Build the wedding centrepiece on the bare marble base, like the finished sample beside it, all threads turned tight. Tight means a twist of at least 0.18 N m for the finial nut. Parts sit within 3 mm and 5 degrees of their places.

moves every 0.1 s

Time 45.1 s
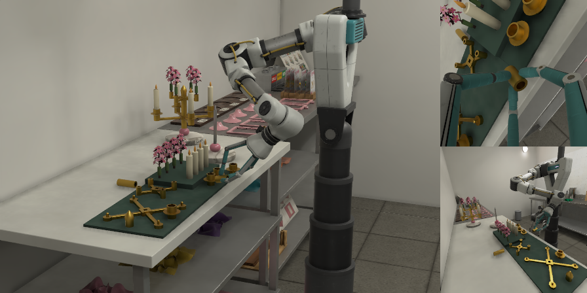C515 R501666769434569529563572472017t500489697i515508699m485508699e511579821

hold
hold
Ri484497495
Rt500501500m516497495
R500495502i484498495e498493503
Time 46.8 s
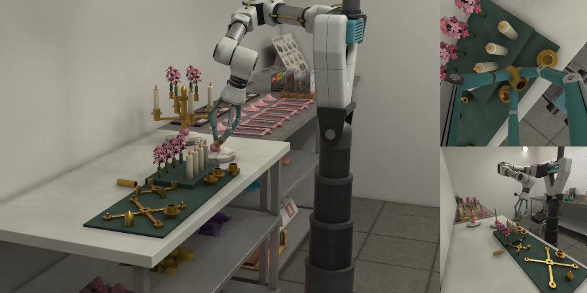C515 R497644812475595518592529472018t500488698i515508699m485509699e534540878

R490471563494497480500e555486544
R490471563494496480500
R491472564494496480500
R491472564493496480500
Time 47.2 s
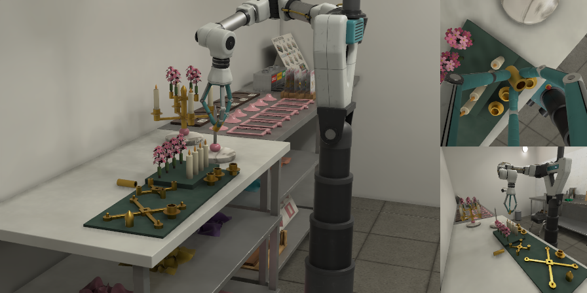C515 R495635833497599511596505474018t500488698i515508699m485509699e550537891

R491472564493496480500
R491473564493496480500
R491474563493496479500
R491477560493496478500
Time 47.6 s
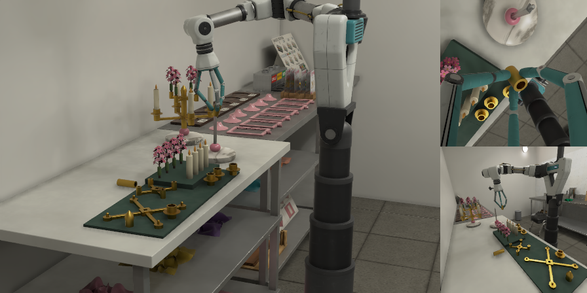C515 R493626855521598503596480479018t500488698i515508699m485509699e555537894

R492480555492496478500
R493483548493496481500
R494487543494497485500
R496493534497498490500
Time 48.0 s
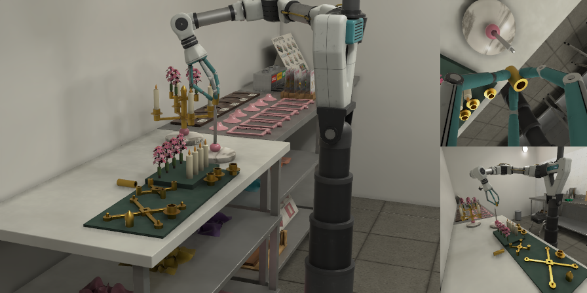C515 R492620872543590496589457486018t500488698i515508699m485509699e548539890

R498501524498499494500
R500505513
hold
hold
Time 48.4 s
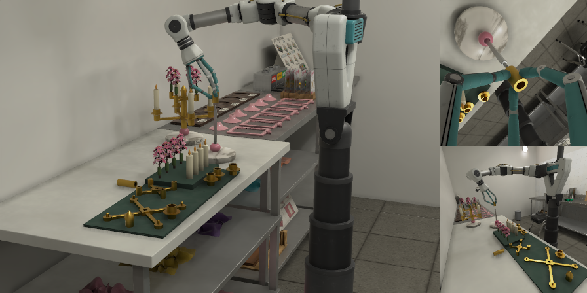C515 R491621879548588494587452487018t500488698i515508699m485509699e545541888

hold
R500499498501500500500
hold
hold
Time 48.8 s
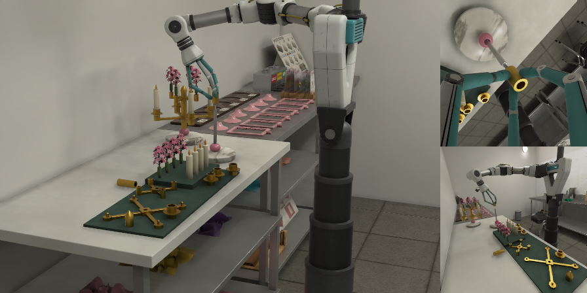C515 R491621879548588495587452487018t500488698i515508699m485509699e545541888

R500501498501500499500
R500504498
R500508498
R500510499
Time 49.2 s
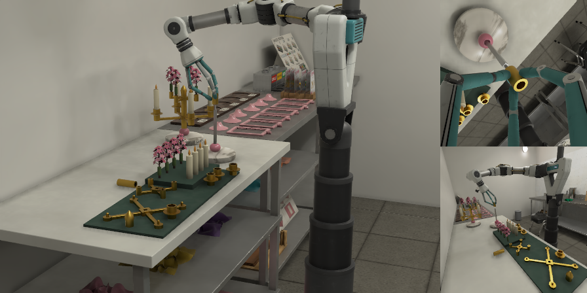C515 R491623879548587495586451487018t500488698i515508699m485509699e544542887

R501511499
R501511499
R501511498e497504498
R501512498
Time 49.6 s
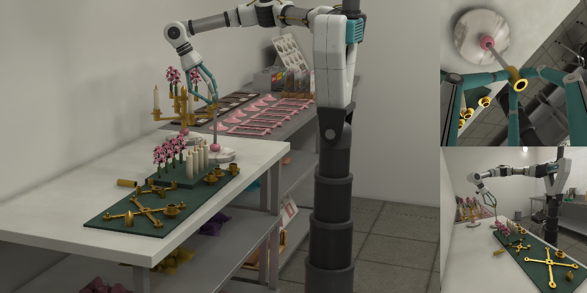C515 R491627879549587495586451487018t500488698i515508699m485509699e544544887

R501521498
R501531498
R501540499
R500543499
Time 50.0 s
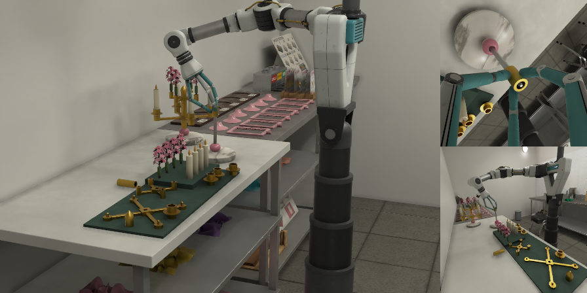C515 R491634879549587495586451487018t500488698i515508699m485509699e542548886

R500544498
R501544498
R501544499
R501542499
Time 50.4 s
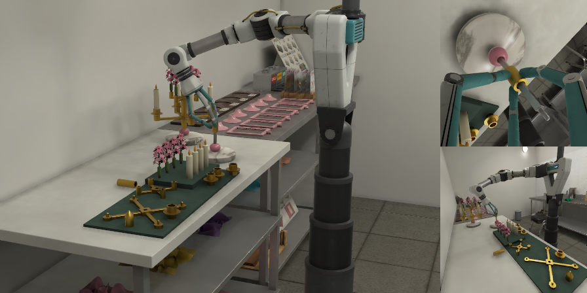C515 R491651879549587495586451487018t500488698i515508699m485509699e540557884

R501534498
R501522498
R501511498
hold
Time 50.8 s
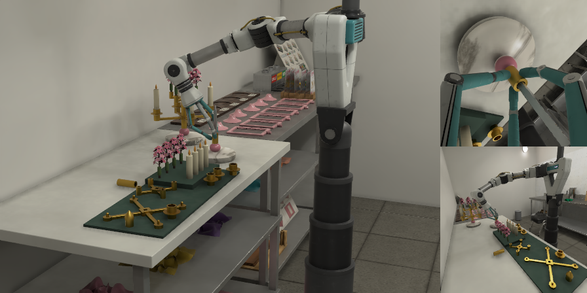C515 R491661879549587495586451487018t500488698i515508699m485509699e539562882

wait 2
Ri492499498m508499498
Ri499500500m500499500
Rt500499500i501500500m499500500
Rt500498500i501501500m499501500
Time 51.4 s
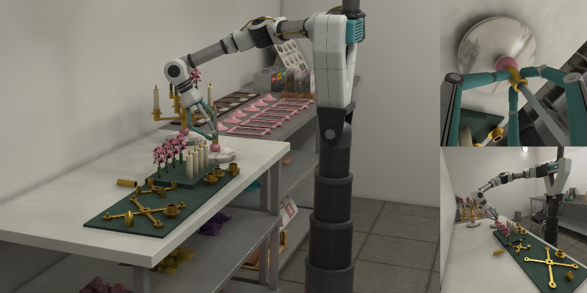C515 R491661879549587495586451487020t500488698i516508699m483509699e539562882

Rt500497500i501501500m499502500
Rt500497500i502502500m498502500
Rt500489501i507504500m493504500
Rt500484501i512507500m488507500
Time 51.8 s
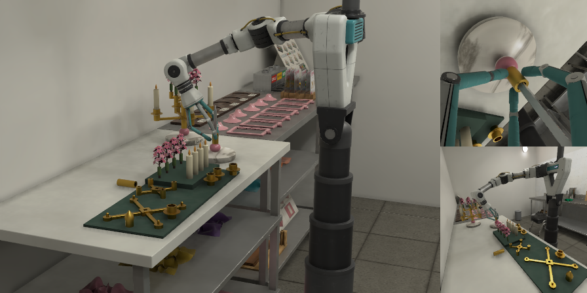C515 R491661879549587495586451487030t500481699i520511699m480512699e539562882

Rt500482500i514508500m486508500
Rt500488500i508505500m491505500
Rm497501500
hold
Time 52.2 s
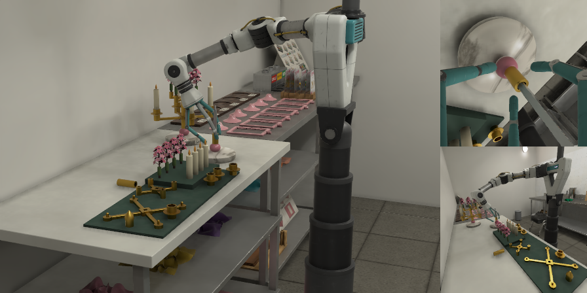C515 R491661879548587495586451487061t500463699i532518699m467519699e539562882

R501493499
R501483499
R501469499
R501456499
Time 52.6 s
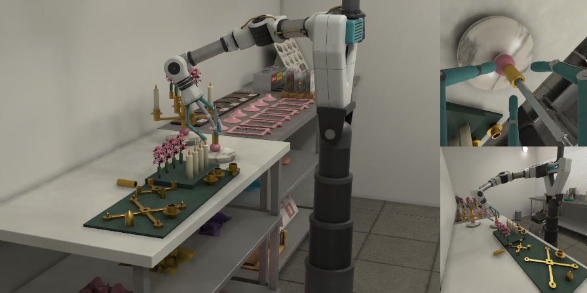C515 R491658879548587495586451487061t500463699i532518699m467519699e540560883

R501446498
R501439498
R501438498
R501441498e505470503
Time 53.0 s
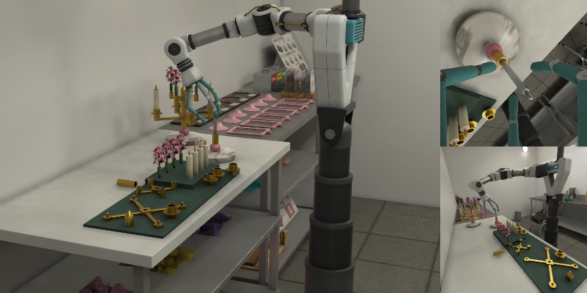C515 R491639879548588495587452487061t500463699i532518699m467519699e543550886

R501450498
R501460499
R501472498
R501484499
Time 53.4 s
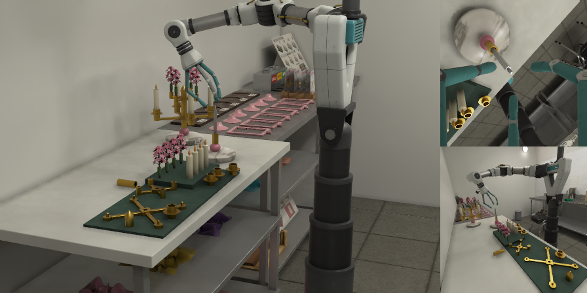C515 R491624879548588495587452487061t500463699i532518699m467519699e544542887

hold
hold
hold
hold
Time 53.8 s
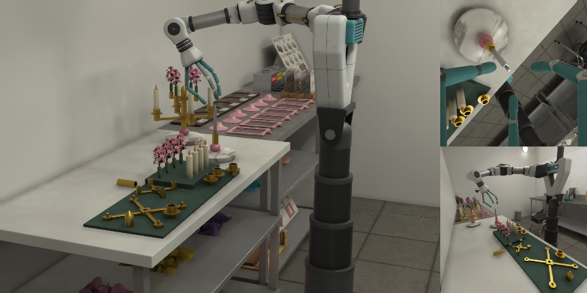C515 R491623879548587495586451487061t500463699i532518699m467519699e544541887

B500503500
B500512500
B499526500
B499540500
